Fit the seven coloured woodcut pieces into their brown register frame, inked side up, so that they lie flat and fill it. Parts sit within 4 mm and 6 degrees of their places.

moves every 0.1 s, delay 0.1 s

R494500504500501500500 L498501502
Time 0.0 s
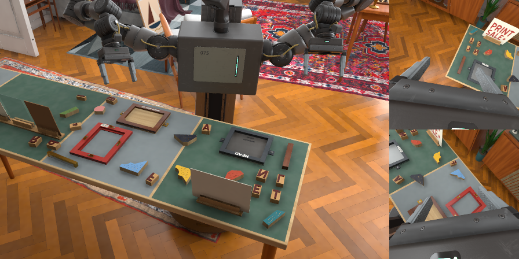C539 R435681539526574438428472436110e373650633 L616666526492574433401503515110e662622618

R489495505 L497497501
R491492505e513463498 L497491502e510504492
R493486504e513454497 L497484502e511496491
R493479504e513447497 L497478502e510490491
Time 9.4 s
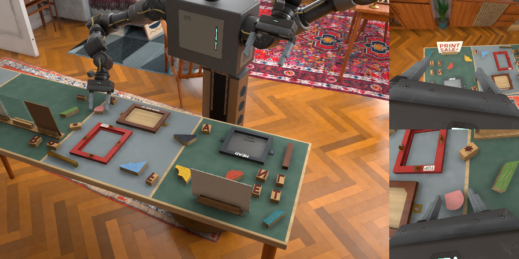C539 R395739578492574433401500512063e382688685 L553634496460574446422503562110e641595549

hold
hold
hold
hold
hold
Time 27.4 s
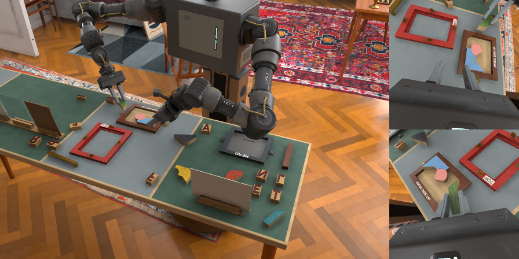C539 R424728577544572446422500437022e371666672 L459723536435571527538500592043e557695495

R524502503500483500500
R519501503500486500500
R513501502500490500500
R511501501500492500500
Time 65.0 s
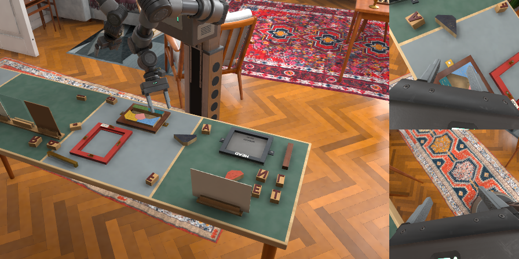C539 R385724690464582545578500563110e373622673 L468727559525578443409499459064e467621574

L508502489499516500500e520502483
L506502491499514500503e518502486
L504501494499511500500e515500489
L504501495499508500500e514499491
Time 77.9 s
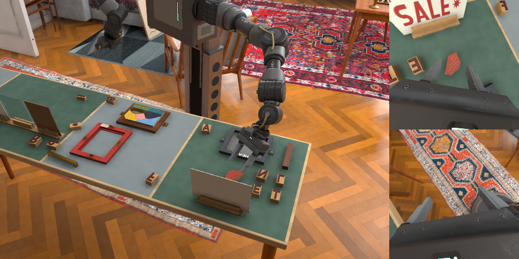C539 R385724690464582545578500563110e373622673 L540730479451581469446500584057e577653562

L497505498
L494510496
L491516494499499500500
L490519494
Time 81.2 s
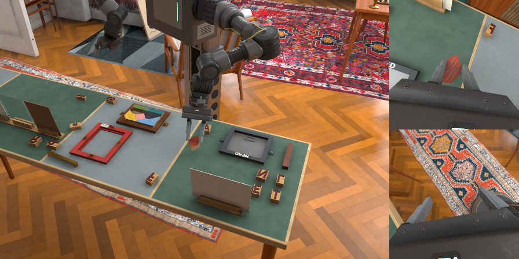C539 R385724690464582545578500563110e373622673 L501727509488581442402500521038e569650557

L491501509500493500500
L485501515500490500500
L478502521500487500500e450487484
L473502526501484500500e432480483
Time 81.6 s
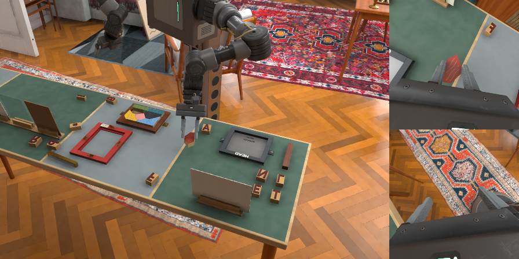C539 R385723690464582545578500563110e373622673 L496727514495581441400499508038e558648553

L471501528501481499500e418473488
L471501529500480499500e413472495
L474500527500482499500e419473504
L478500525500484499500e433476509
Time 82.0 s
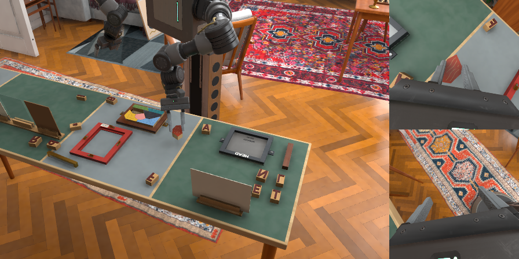C539 R385724690464582545578500563110e373622673 L484727526510581442402500482038e526639548

L483501520500487500500e449483511
L488501513500491500500e467489509
L491501509501494500500e479493507
L492501509501494500500e483493506
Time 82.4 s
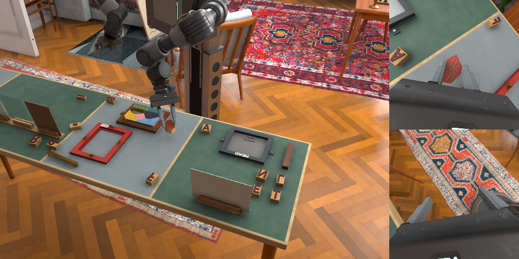C539 R385724690464582545578500563110e373622673 L477727534520581444406500466038e503633552

L488501513500492500500e474490510
L481501520500488500500e460486518
L475501526500484500500e451484525
L472500529500482500500e449484530
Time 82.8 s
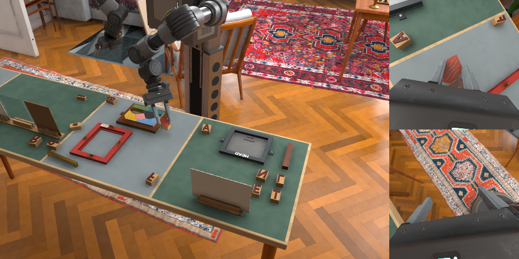C539 R385724690464582545578500563110e373622673 L471727540528581448412500452038e491630557

L471501531500481500500e451486533
L471501531501481500500e456491533
L470501531501481500500e464497529
L471501531500481500500e467500529
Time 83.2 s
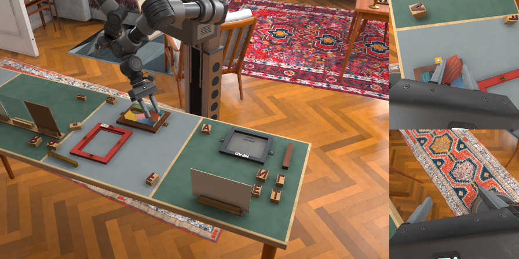C539 R385724690464582545578500563110e373622673 L458727553542581458429500430038e469626570

L471502532500482500500e469501530
L471502530500482500500e473503528
L474503527500484500500e477504526
L479505523500487500500e481504523
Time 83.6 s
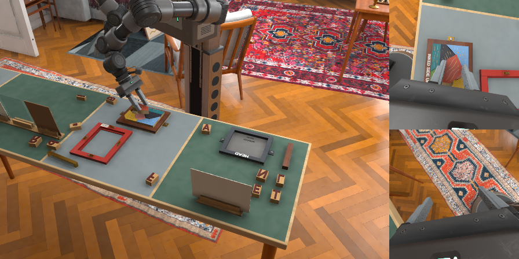C539 R385724690464582545578500563110e373622673 L446727567551581471451500413038e455629583

L486507516500491500500e488505515
L492508508500495501500
L496506503500498501500
L499504500
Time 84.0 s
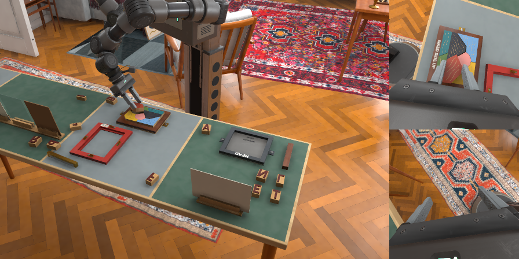C539 R385724690464582545578500563110e373622673 L440729573554581477461500408038e449633590

L500502500
hold
hold
L500503500
L500506501
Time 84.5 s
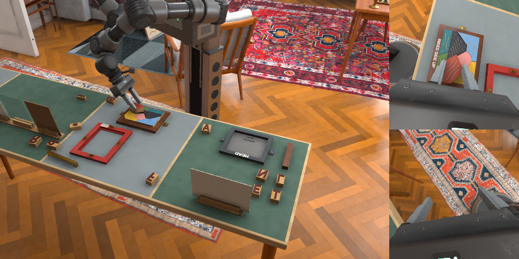C539 R385724690464582545578500563110e373622673 L440730573554581477461500408038e449633590

L500507501500499499500
L500507500
L500507500500500500500
L500507500
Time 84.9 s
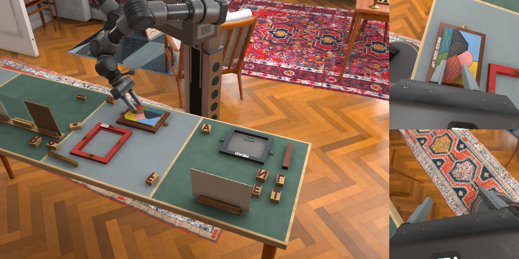C539 R385724690464582545578500563110e373622673 L440732573555581478462500407038e448636590

L500507500
L500508500
L500507500
L500504500
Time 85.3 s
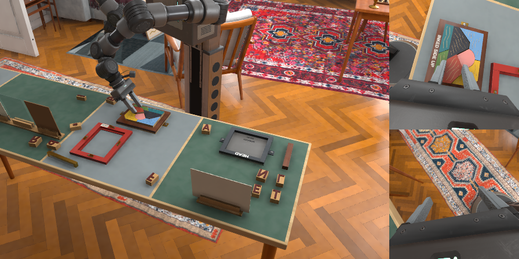C539 R385724690464582545578500563110e373622673 L440735573555581478462500408038e448638590

L500502500
L500502500500500500510
L500502500500500500509
hold
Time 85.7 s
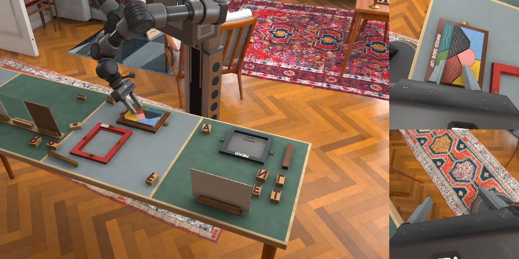C539 R385724690464582545578500563110e373622673 L440736573554581477462500408048e448639590

hold
L500501500
L500496500
L501489500500500500503
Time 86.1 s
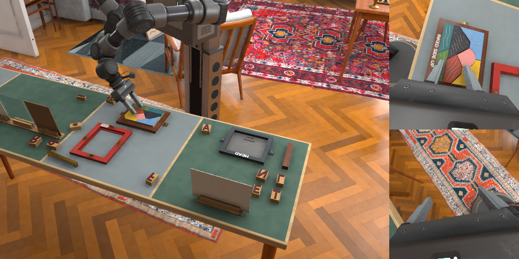C539 R385724690464582545578500563110e373622673 L440736573555581477462500408047e448639590

L502478501
L505468503500500500519
L512461506e514454500
L520458510500500500520e518447502
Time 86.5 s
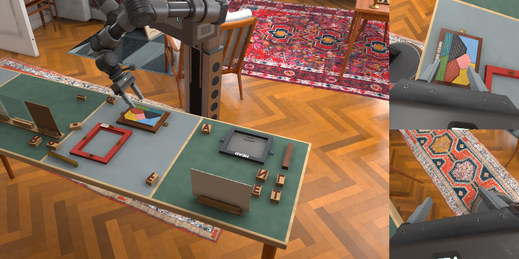C539 R385724690464582545578500563110e373622673 L442725574554581477462500408066e450631589

L525458512e523449499
L527461513501500500518e526456496
L525465512e525459499
L523469511500500500509e522460507
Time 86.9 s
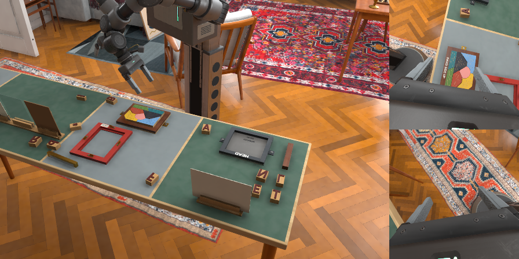C539 R385724690464582545578500563110e373622673 L452707579554581477461500408098e459611588

L518474510e518466509
L514480508500500499503e515476506
L510487505e512484503
L506493502
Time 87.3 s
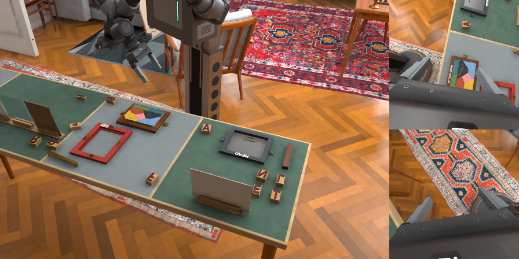C539 R385724691464582545578500563110e373622673 L459696582554581476461499408110e466599590

hold
L501500501
hold
hold
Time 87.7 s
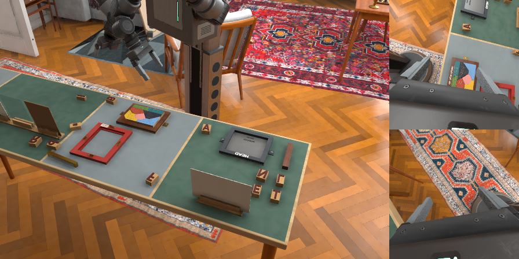C539 R385724690464582545578500563110e373622673 L460695583554581477461500408110e468597590

hold
hold
hold
hold
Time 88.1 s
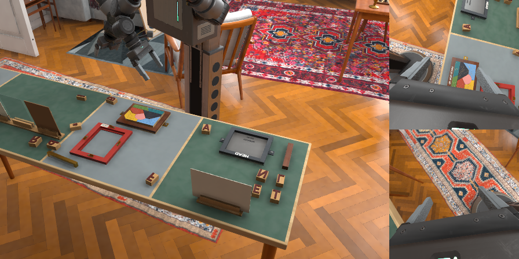C539 R385724690464582545578500563110e373622673 L460695583554581477461500408110e468597590

L500501500
hold
hold
hold
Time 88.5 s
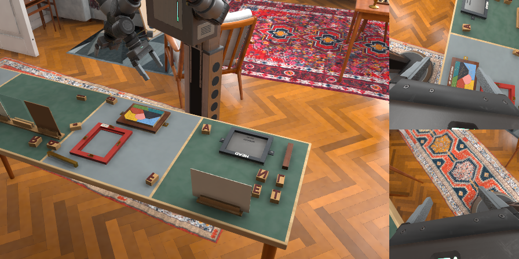C539 R385724690464582545578500563110e373622673 L460695583554581477461500408110e468597590

done
